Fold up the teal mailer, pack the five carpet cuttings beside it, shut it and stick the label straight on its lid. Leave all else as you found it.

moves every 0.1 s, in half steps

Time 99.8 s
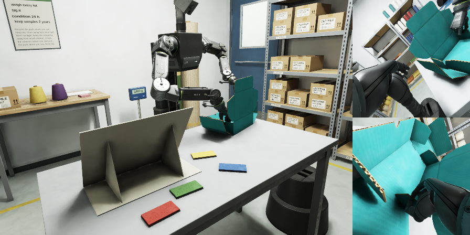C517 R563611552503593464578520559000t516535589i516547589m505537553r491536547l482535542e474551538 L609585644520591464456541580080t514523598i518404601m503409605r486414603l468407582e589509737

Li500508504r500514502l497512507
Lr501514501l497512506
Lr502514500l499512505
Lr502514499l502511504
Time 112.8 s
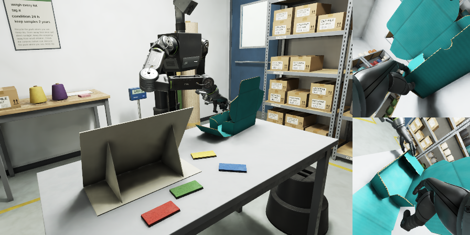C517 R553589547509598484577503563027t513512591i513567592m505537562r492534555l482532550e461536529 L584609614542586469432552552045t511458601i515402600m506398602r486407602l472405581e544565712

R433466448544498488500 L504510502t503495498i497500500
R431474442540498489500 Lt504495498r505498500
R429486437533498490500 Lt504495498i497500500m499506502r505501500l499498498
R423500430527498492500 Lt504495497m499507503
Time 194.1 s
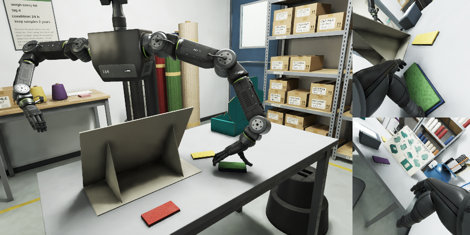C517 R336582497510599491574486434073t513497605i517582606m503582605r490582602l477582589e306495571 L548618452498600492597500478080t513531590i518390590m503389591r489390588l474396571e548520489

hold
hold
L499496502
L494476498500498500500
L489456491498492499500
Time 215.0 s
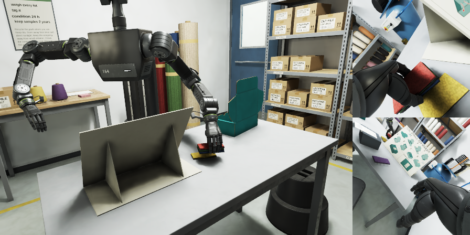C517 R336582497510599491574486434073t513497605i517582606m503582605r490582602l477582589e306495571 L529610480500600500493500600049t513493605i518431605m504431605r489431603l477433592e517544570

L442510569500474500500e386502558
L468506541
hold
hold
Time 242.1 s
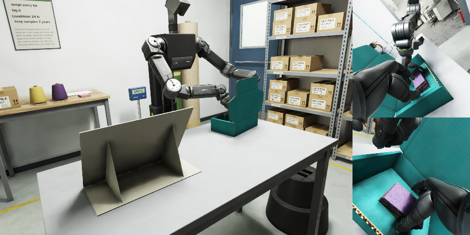C517 R581610574500600500577500436081t513490603i518588604m503589605r489589602l477586587e489557571 L598590600483597483567524570026t513480605i518441605m503441605r489441602l477439592e596547690

hold
hold
hold
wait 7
R497478501501494498500e500490485 L497502501
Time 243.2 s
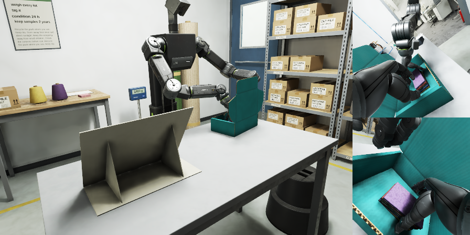C517 R581610574500600500577500436081t513489603i518589604m503589605r489590602l477588586e489557571 L598590600483597483567524570026t513480605i518441605m503441605r489441602l477439592e596547690

R497442501501484498500e496478468 L497510501
R493412497499474497500e488470451 L498520499501500498500
R484400491498468499500e479464441 L496528498502500496500
R466408479499462497500 L496540498508500492500
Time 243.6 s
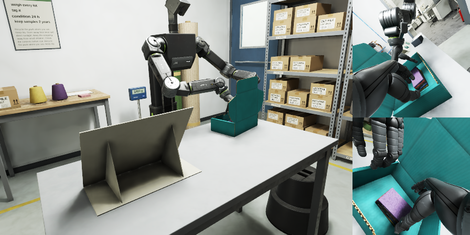C517 R580598574501600500584499446081t513489603i518589604m503589605r489590602l477588586e487553565 L598594600484597483568523570026t513480605i518441605m503441605r489441602l477439592e595547689

R444426463498458495500 L496552498514500487500
R422446449497454492500 L494564498519500480500
R407462438498452490500 L493572497524500475500
R399472431498452490500 L494572498524500475500
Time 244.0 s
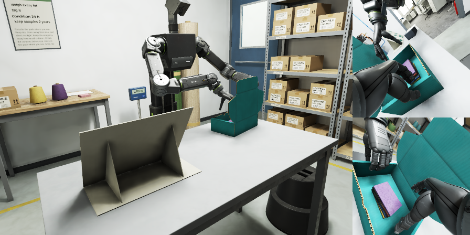C517 R569589566505600499595494469081t513489603i518589604m503589605r489590602l477588586e474548553 L598604599494600494569509572026t513480605i518441605m503441605r489441602l477439592e594549686

R401478427499454491500 L494570498523500477500
R406480425502458494500 L496560498519500482500
R416484423505462498500 L496550498514500487500
R423488421508466501500e428422459 L498538499508500491500
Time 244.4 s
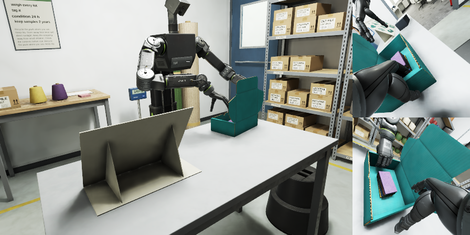C517 R554587554508600501599492492081t513489603i518589604m503589605r489590602l477588586e455538545 L598614599503600504569495572026t513480605i518441605m503441605r489441602l477439592e593550681

R430492418512470503500 L497530501
R438492417513474505500 L499524502502500496500
R441492414513476505500 L499520502
R440494416513476505500 L499518502
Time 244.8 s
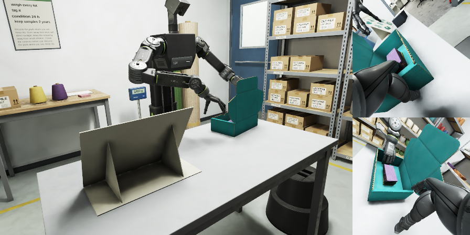C517 R544586542504600508600495506081t513489603i518589604m503589605r489590602l477588586e447528540 L598618599505600505569493572026t513480605i518441605m503441605r489441602l477439592e592552679

R442494417513476505500 L497516501
R442494417513474505500 L497518501
R443494419512474507500 L499520502
R455494433511478505500 L499522502m500499500
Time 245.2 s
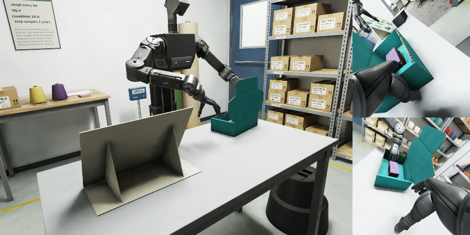C517 R534585529499599515598498520081t513489603i518589604m503589605r489590602l477588586e445525539 L597619599504600504569494572025t513481605i518442604m503443605r489441602l477439592e591552678

R472496458 L500522504m500498501
L500522504m500497501
Lt500499500i500498502
Li500497502m500496501
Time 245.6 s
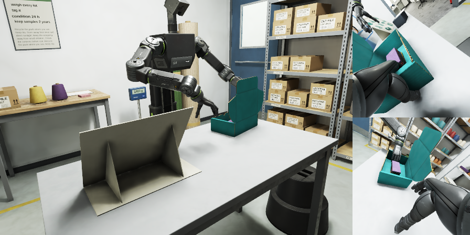C517 R532585525498598518597497524081t513489603i518589604m503589605r489590602l477588586e446525539 L597619599503600503569496572025t513481605i518443604m503443604r489441602l477439592e591552678

Lm500496502
Lm500496502
Li499496502
Li499495502
R504500500 Lm500495502
Li499494502
Lt500499500
Li499493502
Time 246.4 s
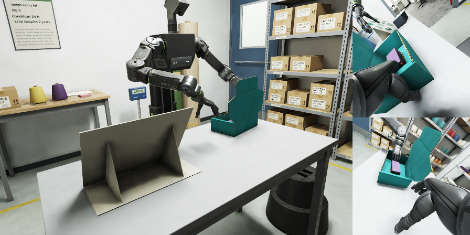C517 R532585525498598518597498524081t513489603i518589604m503589605r489590602l477588586e446525539 L597619599503600503569496572025t513480605i518443605m503442605r489441602l477439592e591552678

Lm500495502
hold
Li500492502m500494502
R508500497
R539496475 Li500491502
R572494453
R595496451
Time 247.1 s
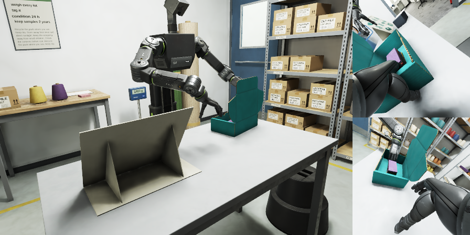C517 R538584521498598518597497524081t513489603i518589604m503589605r489590602l477588586e452526539 L597619599503600503569496572025t513480605i518443605m504442605r489441602l477439592e591552678

R597502465 Li499490502
R587510500
R568518533498502499500e551506507 Lm499494502
R530518558498510495500 Li499489502
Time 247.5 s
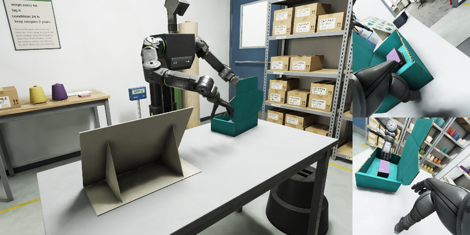C517 R551586521498598518597498523081t513489603i518589604m503589605r489590602l477588586e467528540 L597619599503600503570496572025t513480605i518443605m503441605r489441602l477439592e591552678

R492516575498520490500
R469514587496530483500
R468512595498538480500
R480510602497540477500 Li500488502
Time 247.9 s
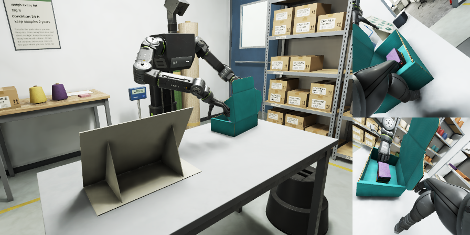C517 R548588533509599514599490506081t513489603i516589604m503589605r489590602l477588586e454529540 L597619599503600503570495572025t513480605i517443605m503441605r489441602l477439592e591552678

R498508606498540475500 Lm500494502
R517506603497540477500i502500500
R533506597494540478500i503501500 Li500487501m500494501
R546504581491544481500
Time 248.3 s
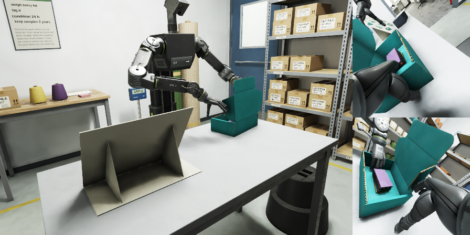C517 R550590549522597508597479485081t513489603i516588604m503589605r490590602l477588586e446534543 L598619599503600503569495572025t513480605i518442605m503441605r489441602l477439592e591552678

R554504567488546482500i504502499 Li500487501m500494501
R561504550487548484500 Li500487502
R566504539487550486500 Li500487502
R570506525488552488500i502505498 Lm500495502
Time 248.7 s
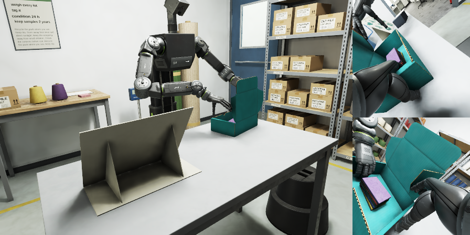C517 R560590557531595495588470464081t513489603i518585606m503589605r490590602l477588586e450550555 L598619599504600503569495572026t513480605i518442605m503440605r489441602l477439592e591552678

R572506515488552488500 Li500487502
R573508503487552490500i501507497 Lt500501500
R567508496489548491500 Li500486502
R551508493492536494500i501507497 Lm500496502
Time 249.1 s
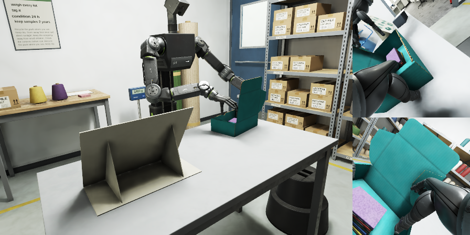C517 R571591557533592481574462444081t513489603i519586605m503589605r490590602l477588586e462562568 L598619599504600503569495572027t512480605i518441605m503440605r489441602l477439592e591552678

Ri500508497
Lm500497502
hold
Lm500498502
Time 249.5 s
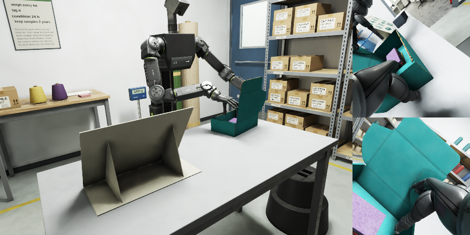C517 R573591557533592477570460440081t513489603i519592603m503589605r490590602l477588586e467564573 L598619599504600503569495572027t512481605i518442605m503440605r489441602l477439592e591552678

Ri499503499
Ri499502499 Lt501499500
R501502498500500500500i499501499 Lm500498502
R490500498502492501500t500505501i499493502m500494500r500494500l500496502
R474500500505478504500t500511501i499487502m500488500r500489500l500492504 Lm500499502
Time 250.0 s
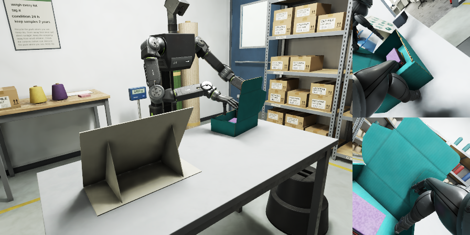C517 R573591557533592478570460441081t513490604i518589604m503588605r490589602l477587586e467564572 L598619599504600503569495572027t513480605i518442605m503440605r489441602l477439592e591552678

R455498498508464508500t500512501i500488501m500487500r500488500l500492504
R445496496511456511500t499513500i500492499m500487500r500489500l500494503
R437496489511454511500t499512500i500492499m500488500r500488500l500493503e428436415
R436494481512452512500t500512500i500489500m500488500r500488500l500491502 Lt499500499i499485501
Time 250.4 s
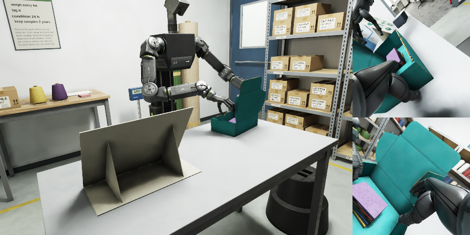C517 R565591557532594488583466455055t512506604i518574605m503572605r490573602l477578591e457558563 L598619599504600503570495572026t513480605i518442605m503440605r489441602l477439592e591552678

R436494471512452512500t500512500i500487500m500489500r500488500l500489501
R438494461514452513500t500504500i500495500m500495500r500495500l500489500 Lm499499502
R435492459515456511500t500503500i500495500m500497500r500496500l500497500 Li500484501
R427492467513462510500t500499500i500499500m500501500l500496500 Lt500500501
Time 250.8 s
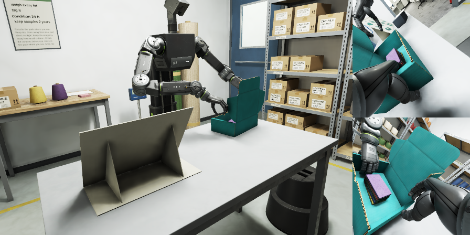C517 R555590553527596502594474477036t513515605i518564605m503562605r490563602l477565592e448544550 L597619599504600503570495572026t512480604i517442605m503441605r489441602l477439592e591552678

R427494482509466508500t500504500i500497500m500499500
R437496499506468507500t500501500l500499500 Lt500498500i500496501m500501500r500505500l500504500
R460500511501464503500t500503500i500498500l500499500 Lt501494499i500502500m500502500r500506500l500506500
R489504515498458499500t501508498i500495499m500497499 Lt501496499
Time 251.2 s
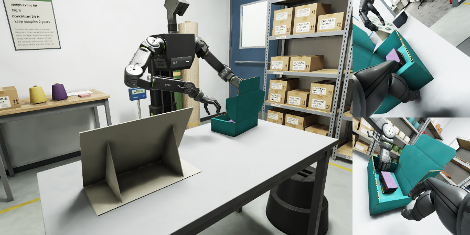C517 R545589552523597510597478494032t513517605i518561605m503561605r490562602l477564592e441532544 L597619599504600503570495572024t512479604i517443605m503442605r489444602l477442592e591552678

R511506515496454498500t500501500i501500500m500499500 Lt500499500
R523506516494452498500i500501500
R529506514493452497500m500501501
R530504515493452497500 Lt500501500i500500501
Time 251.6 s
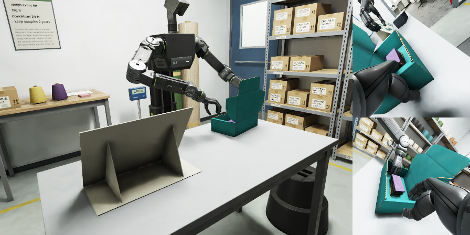C517 R546591555521597512595477519030t513518604i518560605m503561605r490562602l477563592e447527540 L597619599503600503570496572023t513479604i517444604m503442605r489447602l477445592e591552678

R532504516493452495500 Lm500500501
R531504520493450495500 Lt500501500i500499500
R533504520493450495500 Lt500501500
R531506520492450494500e553520507
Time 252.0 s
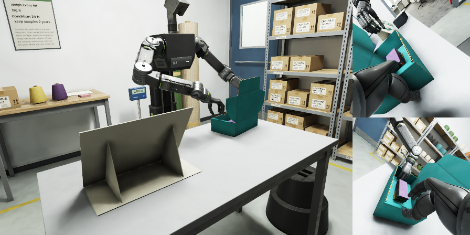C517 R551591557520597514586476544030t513518605i518561605m503561605r490562602l477563592e454530540 L597619599503600503569496572025t512480604i518443604m503442604r489447602l477445592e591552678

R525504517493458495500e548514505 Lt500498500i500500501m500500501
R517502512 Lt501494499i500502500m500501500
Lt501492498i500503500m500502500
Lt501494499
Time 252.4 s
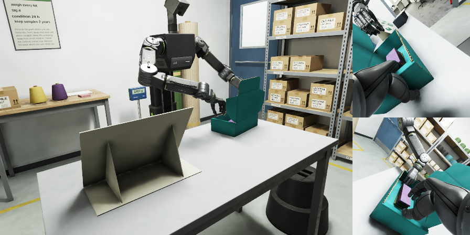C517 R554592559519597515576476560030t513518605i518561605m503561605r490562602l477563592e460532541 L597619599503600503570496572022t513478604i518443604m503442604r489447602l477445592e591552678

Lt500497500i500502501m500501501
hold
hold
R498534504495500507500t500503500i500499500m500499500r500497500l500498500 L500484504503500499500t500501500i500499501m500497501r500497501l500497501
R497568507489500515500t500508499i500497500m500498500 L500448504499498502500t500513502i500490503m500487503r500485503l499488501
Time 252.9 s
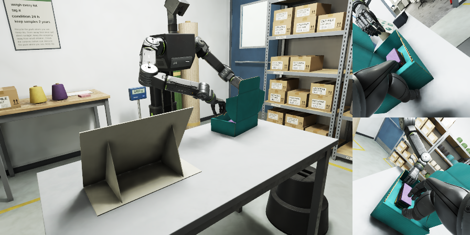C517 R554594559517598514577478560029t513519605i518560605m503560605r490560602l477562592e461532541 L597619599503600503569496572024t513478604i518442605m503441605r489445603l477443592e591552678

R496586509482500521500t500502500i500499500m500499500r500498500 L501412503492498509500t500525501i500473501m500475501r500469501l498475497
R495586511478500526500t500499500i500499500m500499500 L500388504482500516500t500529499i500470499m500476501l499475495
R496578509476500527500 L503388508475500524500t500522498m500482499r501483498l500481494
R499572506478500526500e561502511 L512394512473496528500m500489499r500490497l501490496
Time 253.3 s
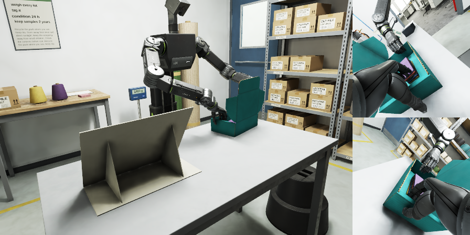C517 R553608560504600503578495562026t512520604i518559605m503559605r490559602l477561592e467535543 L598603599494600494569509572080t513509604i518413605m503415607r490416604l476415588e594549685

R503562503480500522500 L534410521481490524500t500504499m500494498l501495497
R501552503485500515500 L558426531491482520500m500497499e521468533
R499540502 L586442543505474513500r500498500
R499530502496500505500 L605454554516466509500
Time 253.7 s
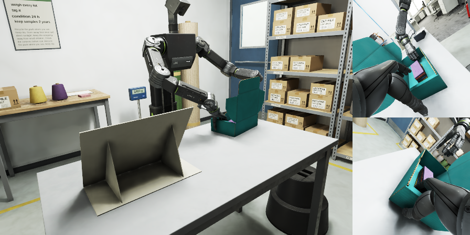C517 R554616560495600496578506562027t512520604i518559605m503559605r490559602l477561592e474535544 L607591604485598489560518578080t513511603i518413605m503410605r489410602l477414587e597545690

R497524501 L618464561524464506500
R497522501 L622468561526462505500e536446507
R497522501 L620470549527464503500e539444490
R499520502 L617474532523466501500e540442472
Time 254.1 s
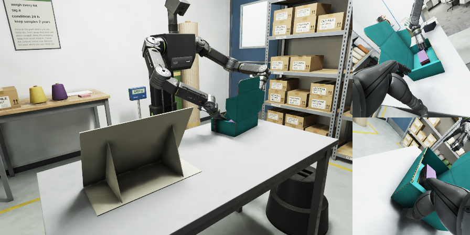C517 R554619561495600496578506562026t512520604i518557605m504558605r490559602l477561592e475537546 L626586612483599499542508590080t513510603i518413605m503410605r489410602l477414587e602537692

R497520501 L606478491517476501500e537450429
R496520500i500502501 L592484448511484500500e531456387
L563490418
Ri500503501m500503501 L532498409
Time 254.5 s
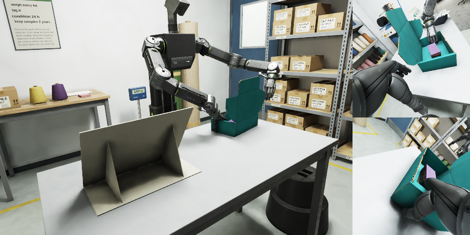C517 R554619561496600497578505562025t512519604i518557604m504557604r490559602l477561592e475538546 L640584606482598504534503594080t513510603i518413605m503410605r489410602l477414587e607530678

Rt500501500i500504502 L491508418
R496520500 L459516437499498497500
Ri500505502m499504502 L437518475494490498500
L425516514489480500500
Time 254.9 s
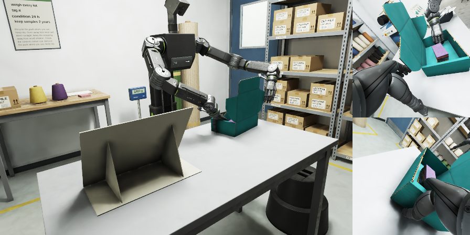C517 R554619561496600497578504562025t512519604i518556605m503558605r490559602l477561592e475538546 L634586597483599502531503595080t513510603i518413605m503410605r489410602l477414587e606531671

Ri500506502m499504502 L414512537483470499500
Ri500507502 L405510540478464500500
Rm500505502 L399510529477460499500
Ri500508502 L395508512475458498500i501497499
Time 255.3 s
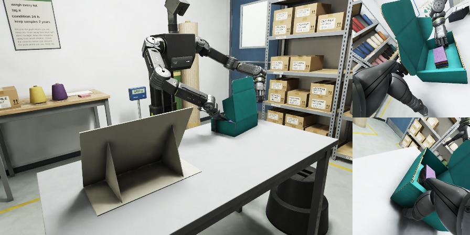C517 R554619561496600498578504562025t512519604i518556605m503557605r490559602l477561592e475538546 L621588603486598489511513599080t513510603i516413605m503410605r489410602l477414587e603535694

Ri500509502 L398508494477458497500i502497499
Rm500506502 L404506476478458495500i503496499
Rt501501500i500510502 L412506461479458493500i503496499
L422504449480458491500i504496499
